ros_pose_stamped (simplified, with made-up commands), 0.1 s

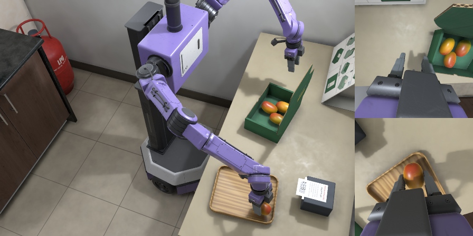R 674 -416 848, 19 -5 -98, -13 -99 3, 50. L 532 266 960, 19 -1 -98, -5 -100 0, 45. Base. Camera 786 -1059 2251, -36 49 -79, 86 51 -7
right_pose: {position: {x: 0.6737, y: -0.4162, z: 0.8481}, orientation: {x: 0.993, y: -0.064, z: 0.095, w: 0.021}}
right_gripper: {position: 0.0504}
left_pose: {position: {x: 0.5325, y: 0.2657, z: 0.9597}, orientation: {x: 0.995, y: -0.027, z: 0.096, w: 0.001}}
left_gripper: {position: 0.0455}
base: {forward: 0.0000, left: 0.0000, turn_left: 0.000}

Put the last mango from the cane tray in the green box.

right_pose: {position: {x: 0.6577, y: -0.3970, z: 0.8945}, orientation: {x: 0.995, y: -0.062, z: 0.080, w: 0.016}}
right_gripper: {position: 0.0489}
left_pose: {position: {x: 0.5318, y: 0.2661, z: 0.9601}, orientation: {x: 0.995, y: -0.026, z: 0.096, w: 0.001}}
base: {forward: 0.0001, left: 0.0000, turn_left: 0.000}
